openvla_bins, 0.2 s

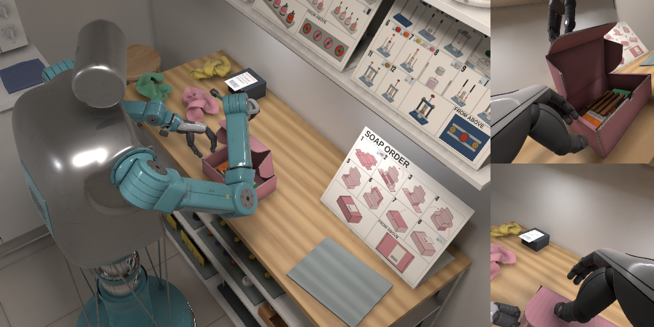R -18 -143 1730, -31 43 85, 74 -45 50, 46, tips 16 17 124, 21 77 125, 4 78 125. L -137 -43 1840, 34 85 41, -91 41 -10, 31, tips 15 -24 125, 21 -70 126, 4 -70 125. Base. Camera 2170, 2 -70 -72

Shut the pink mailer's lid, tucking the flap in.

118 148 136 128 125 131 125 128 128 128 128 128 128 128 128 128 128 128 128 128 128 128 79 128 128 128 128 128 128 128 128 128 128 128 128
